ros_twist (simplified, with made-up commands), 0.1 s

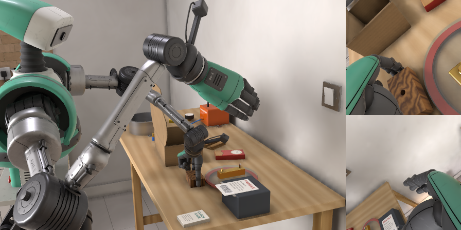R 439 -350 455, 36 82 -45, 77 -53 -35, 96, tips 15 -12 123, 21 106 124, 4 106 125, -13 107 122, -28 104 102. L 494 137 22, 0 0 -100, -5 -100 0, 90, tips 15 6 124, 24 -98 125, 6 -99 125, -10 -40 66, -21 -39 60. Base. Camera 138 -1141 659, 21 93 -29, 97 -23 -4

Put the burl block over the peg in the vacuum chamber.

right_twist: {linear: {x: 0.000, y: 0.000, z: 0.000}, angular: {x: 0.00, y: 0.00, z: 0.00}}
right_gripper: {position: 0.096}
right_thumb: {thumb_x: 0.000, thumb_y: 0.000, thumb_z: 0.000}
right_index: {index_x: 0.000, index_y: 0.000, index_z: 0.000}
right_middle: {middle_x: 0.000, middle_y: 0.000, middle_z: 0.000}
right_ring: {ring_x: 0.000, ring_y: 0.000, ring_z: 0.000}
right_little: {little_x: 0.000, little_y: 0.000, little_z: 0.000}
left_twist: {linear: {x: 0.000, y: 0.000, z: 0.000}, angular: {x: 0.00, y: 0.00, z: 0.00}}
left_gripper: {position: 0.081}
left_thumb: {thumb_x: 0.001, thumb_y: -0.055, thumb_z: -0.001}
left_index: {index_x: 0.000, index_y: 0.063, index_z: -0.002}
left_middle: {middle_x: 0.003, middle_y: 0.065, middle_z: -0.001}
left_ring: {ring_x: 0.000, ring_y: 0.000, ring_z: 0.000}
left_little: {little_x: 0.000, little_y: 0.000, little_z: 0.000}
cmd_vel: {linear: {x: 0.000, y: 0.000}, angular: {z: 0.00}}
